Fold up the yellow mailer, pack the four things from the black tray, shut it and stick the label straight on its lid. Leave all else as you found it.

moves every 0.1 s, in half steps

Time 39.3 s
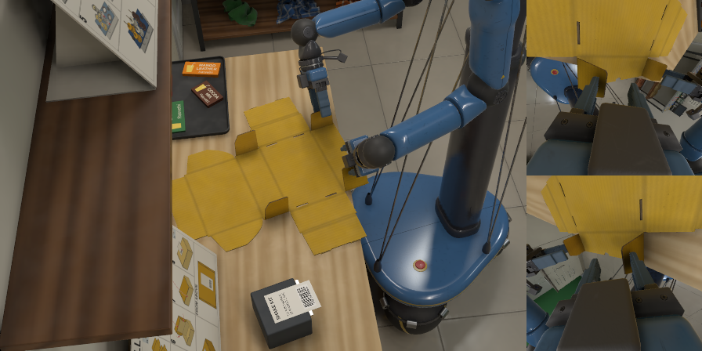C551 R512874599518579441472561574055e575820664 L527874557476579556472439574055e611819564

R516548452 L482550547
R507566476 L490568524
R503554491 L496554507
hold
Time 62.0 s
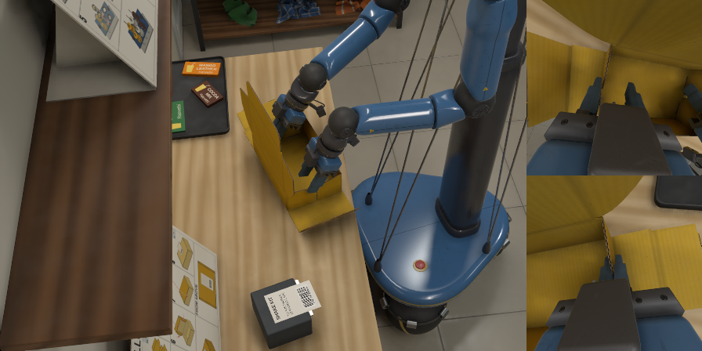C551 R473890592445580477462500593006e562820657 L499876541460592497463487592045e601820557

L521458473534504494500
L522476463535504498500
L522488454535504501500
L522492454535504504500
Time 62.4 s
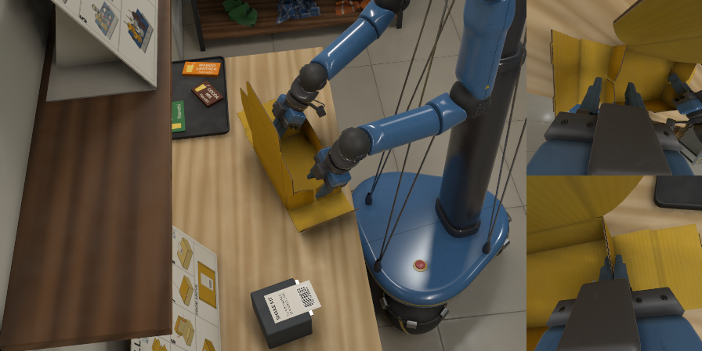C551 R473890592445580477462500593006e562820657 L505871533461589523466463587045e598821557

L522492454534506502500
L522492454534506502500
L523490453534504502500
L526492447534504502500
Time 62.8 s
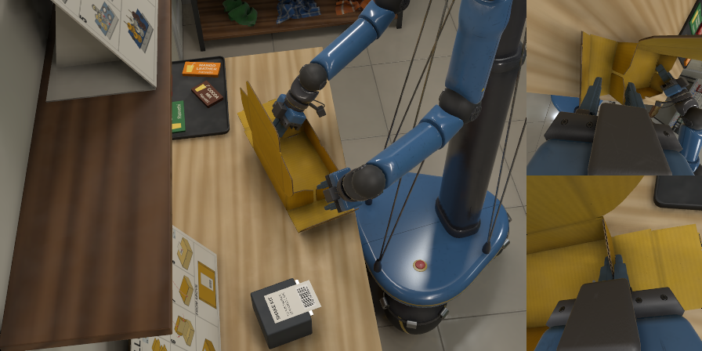C551 R473890592445580477462500593006e562820657 L511869522460579547471440575045e592820552

L529496439531504502500
L532506427521504501500
L534518419513502501500
L529538427
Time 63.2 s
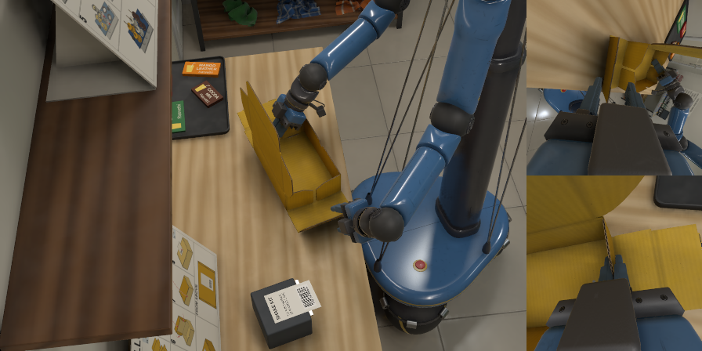C551 R473890592445580477462500593006e562820657 L518871506459569559474429565045e585818539

L520556445
R499512504496500499500 L511570469
R499512504487500496500 L501574493
R499512504482500493500 L490550519
